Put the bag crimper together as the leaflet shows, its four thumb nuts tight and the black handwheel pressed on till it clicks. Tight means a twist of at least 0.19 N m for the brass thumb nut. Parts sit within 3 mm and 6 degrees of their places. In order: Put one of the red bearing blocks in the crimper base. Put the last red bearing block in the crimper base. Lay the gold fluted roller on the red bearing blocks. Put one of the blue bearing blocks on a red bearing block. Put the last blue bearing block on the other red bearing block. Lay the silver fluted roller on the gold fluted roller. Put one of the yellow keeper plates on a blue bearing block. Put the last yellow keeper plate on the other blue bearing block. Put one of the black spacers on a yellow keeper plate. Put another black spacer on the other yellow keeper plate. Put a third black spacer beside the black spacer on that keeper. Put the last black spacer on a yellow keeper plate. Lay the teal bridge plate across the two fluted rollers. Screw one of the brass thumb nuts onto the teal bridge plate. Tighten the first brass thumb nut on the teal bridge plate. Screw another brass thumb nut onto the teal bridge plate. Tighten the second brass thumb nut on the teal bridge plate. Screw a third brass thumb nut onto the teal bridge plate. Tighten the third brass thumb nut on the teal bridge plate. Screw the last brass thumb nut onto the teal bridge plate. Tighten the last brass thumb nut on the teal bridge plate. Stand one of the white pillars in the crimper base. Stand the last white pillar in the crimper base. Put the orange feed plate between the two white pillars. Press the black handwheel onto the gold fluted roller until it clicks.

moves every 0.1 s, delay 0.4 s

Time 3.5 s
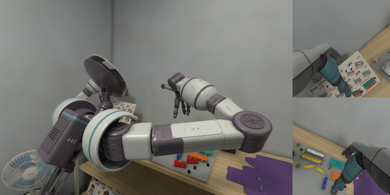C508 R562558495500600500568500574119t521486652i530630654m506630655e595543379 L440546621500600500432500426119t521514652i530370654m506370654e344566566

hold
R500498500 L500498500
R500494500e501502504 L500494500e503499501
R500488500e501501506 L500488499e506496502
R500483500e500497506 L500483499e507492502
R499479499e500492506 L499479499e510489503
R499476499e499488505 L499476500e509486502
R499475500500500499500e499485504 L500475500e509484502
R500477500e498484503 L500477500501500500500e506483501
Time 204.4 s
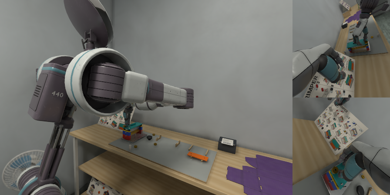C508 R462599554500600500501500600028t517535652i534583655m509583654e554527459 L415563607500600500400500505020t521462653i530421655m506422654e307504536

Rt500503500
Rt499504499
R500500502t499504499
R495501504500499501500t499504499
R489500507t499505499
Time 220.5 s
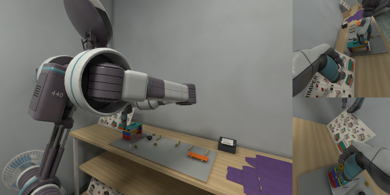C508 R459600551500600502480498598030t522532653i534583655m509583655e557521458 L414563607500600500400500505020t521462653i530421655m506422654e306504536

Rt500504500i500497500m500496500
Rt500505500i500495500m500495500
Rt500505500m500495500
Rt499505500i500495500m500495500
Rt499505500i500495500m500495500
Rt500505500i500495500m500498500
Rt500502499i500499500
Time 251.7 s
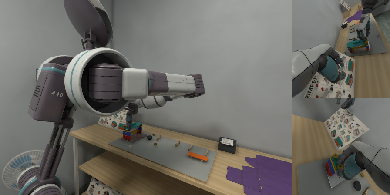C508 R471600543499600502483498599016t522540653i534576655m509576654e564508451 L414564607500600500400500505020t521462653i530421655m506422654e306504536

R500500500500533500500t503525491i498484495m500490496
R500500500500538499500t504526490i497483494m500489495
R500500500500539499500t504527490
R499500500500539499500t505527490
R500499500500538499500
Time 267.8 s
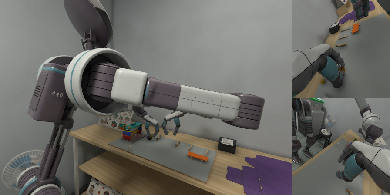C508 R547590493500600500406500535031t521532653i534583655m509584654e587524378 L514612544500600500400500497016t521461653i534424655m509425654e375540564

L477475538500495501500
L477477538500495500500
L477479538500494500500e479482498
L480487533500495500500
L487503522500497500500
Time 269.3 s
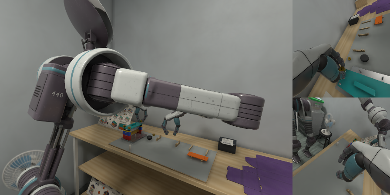C508 R547590493500600500406500535031t521532653i534583655m509584654e587524378 L492596579500600500402500479016t522461653i534425655m509426654e354527562

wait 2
L501500501
L502502501499499500500
L502503501
L501505501
L500505501
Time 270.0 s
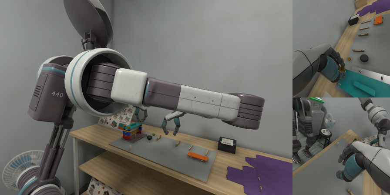C508 R547590493500600500406500535031t521532653i534583655m509584654e587524378 L492596579500600500402500479016t522461653i534425655m509426654e354527562

L500505500
L500505500
L500505500t501492498m500501500
L500499500t501491498m500502500
Lt501492498m500501500
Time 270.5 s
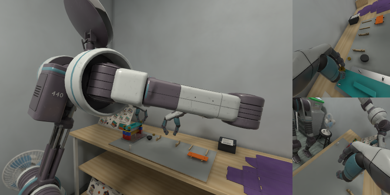C508 R547590493500600500406500535031t521532653i534583655m509584654e587524378 L493598579500600499402500479016t522461653i534425655m509426654e354528562

hold
hold
hold
hold
L500501500500504501500
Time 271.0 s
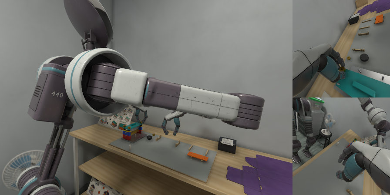C508 R547590493500600500406500535031t521532653i534583655m509584654e587524378 L493599579500600499402500479016t522462653i534425655m509426654e354528562

L500502500500517501500
L500502500500531500500
L500501501500537500500t501491498m500502499
L501501501500539500500t501490497i499506498
L501501500499539500500t501489497i499507498m500503498
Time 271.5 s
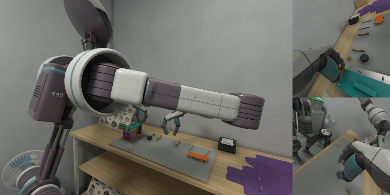C508 R547590493500600500406500535031t521532653i534583655m509584654e587524378 L493598579499600499401499483016t521461653i534425655m509426654e355528563

L500502500499539501500
L500502500499539501500
L501502500500539501500
L500502500500532501500
L500501500500517501500
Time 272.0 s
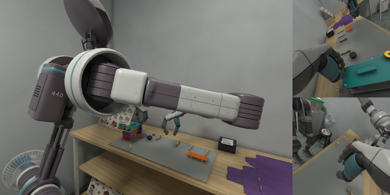C508 R547590493500600500406500535031t521532653i534583655m509584654e587524378 L493599579500600500412500548015t521460653i534424655m509426654e366532565

hold
hold
L499501500500500501500
L500502500500508501500
L500502500500522501500
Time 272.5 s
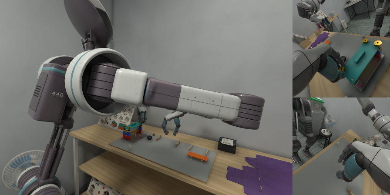C508 R547590493500600500406500535031t521532653i534583655m509584654e587524379 L493599579500600500446500584015t521460653i534424655m509426653e379535566

L500501500501534501500
L500501500501530501500
L500501500500516501500
L499501500
hold
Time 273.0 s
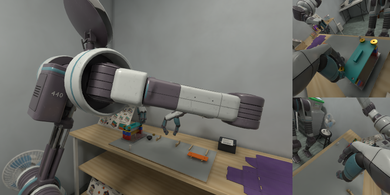C508 R547590493500600500406500535031t521532653i534583655m509584654e587524378 L493599579500600500464500593015t521460653i534425655m509426653e387536566

hold
Lt502495499i499504499m500502500
Lt501500500i500500501m500501500
Lt500501500i500499500m500499500
hold
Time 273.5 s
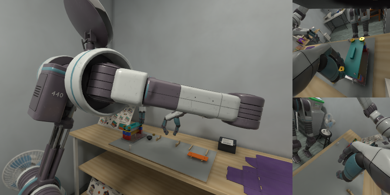C508 R547590493500600500406500535031t521532653i534583655m509584654e587524378 L493599579500600500485500599015t521460653i534425655m509426653e392536566

Lt500501500i500499499m500498500
Li500499500m500498500
Lt500505500i500494500m500494500
Li500493500m500492501
Li500495500m500492501
Lm500497501
Lt501501500
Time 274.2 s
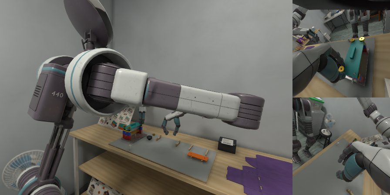C508 R547590493500600500406500535031t521532653i534583655m509584654e587524378 L493599579499600500485500599021t521463653i534421655m509422653e392536566

L500500501501500499500m500501500
L500500501501492499500e490497501
L499501501500478500500
L499500501500467500500
L499500500500463499500e459499498
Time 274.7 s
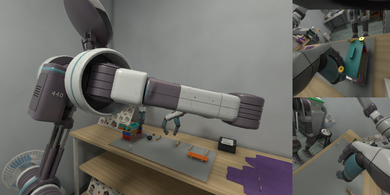C508 R547590493500600500406500535031t521532653i534583655m509584654e587524378 L493599579500600501485499599031t521467653i534416655m509416654e391536566

L501499497500470498500
L505499493500485498500
L510500493499496499500
L515500499
L517500500t499498500
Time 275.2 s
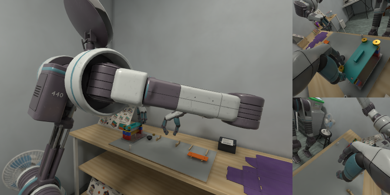C508 R547590493500600500406500535031t521532653i534583655m509584654e587523378 L493600579499600501437498578031t521467653i534416655m509416654e377535566

L518500495t499496500
L514500488t500495499
L508500481t501494499
L499500480t502493499
L490500483t503496500e485496500
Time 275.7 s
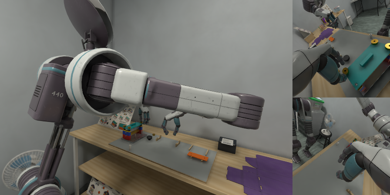C508 R547590493500600500406500535031t521532653i534583655m509584654e587524379 L500600577499600500436499577035t520471654i534416655m509416654e381536566

L484499489
L480499498t506501501
L481501507t505504501
L486502515t503507501
L494502519t500510501
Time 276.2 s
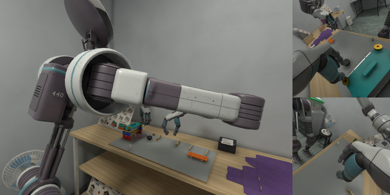C508 R547590493500600500406500535031t521532653i534583655m509584654e587524378 L499599569500600501436499577025t519461652i534416655m509416654e378535566

L502501519t497511501
L510500516t494509501
L516499511t493505501
L518500503t493501500
L517500495t496499500
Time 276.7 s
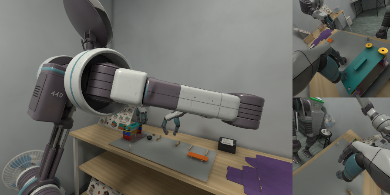C508 R547590493500600500406500535031t521532653i534583655m509584654e587524379 L493600576500600500436500577032t527469653i534416655m509416654e374535565

L513499488t498497500e508498501
L507499483t500496500
L499500482t502494500
L490501484t504494499
L483500490t505496500
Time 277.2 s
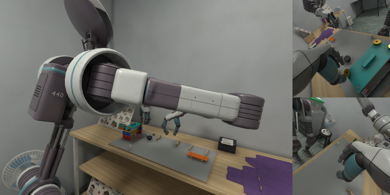C508 R547590493500600500406500535031t521532653i534583655m509584654e587524378 L501600576499600500436499577037t518473654i534416655m509416654e382536566

L479500497t509498500
L480500507500499500500t508503501
L484502515t506507502
L492502520t503511502
L502501520t498512502
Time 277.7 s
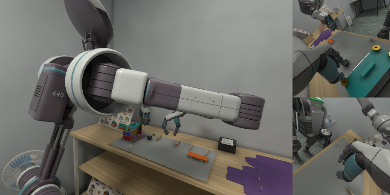C508 R547590493500600500406500535031t521532653i534583655m509584654e587524378 L497599569500600501437499577023t519460652i534416655m509416654e376536565

L510501516t496510501e514498502
L516500511t494506501
L517499503t494501500
L517500495t496498500
L512500489t497495499
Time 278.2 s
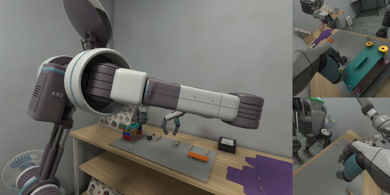C508 R547590493500600500406500535031t521532653i534583655m509584654e587524379 L494600577500600500436499577034t527471654i534416655m509416654e376535565

L507499483t499494499
L499500481t501493499
L490500483t503495500
L483500489t505496500
L479500498t508500501e480495500
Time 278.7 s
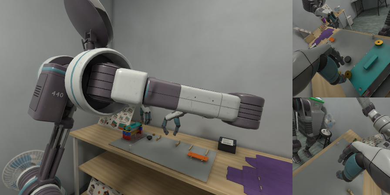C508 R547590493500600500406500535031t521532653i534583655m509584654e587523378 L502600574499600501436499577035t517471653i534416655m509416654e382536566

L480501508t507503501
L485501515t505507501
L493501519t502510502
L502501520t498511502
L506501515t495509501
